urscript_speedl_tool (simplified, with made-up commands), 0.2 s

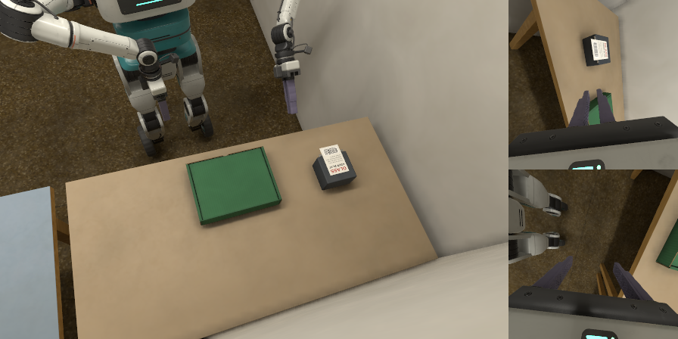R -245 1010 686, 2 100 -5, 43 -5 -90, 100. L 233 949 658, 23 61 -76, 17 -79 -58, 18. Base. Camera 1959, 9 91 40, 100 -10 0

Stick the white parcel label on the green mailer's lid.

right: speedl(in_tool([0.000, 0.000, 0.000, 0.00, 0.00, 0.00]), a=5)
right: rq_move(56)
left: speedl(in_tool([0.069, 0.015, 0.044, 0.00, 0.00, 0.00]), a=5)
left: rq_move(218)
set_base([-0.002, 0.000, 0.00])
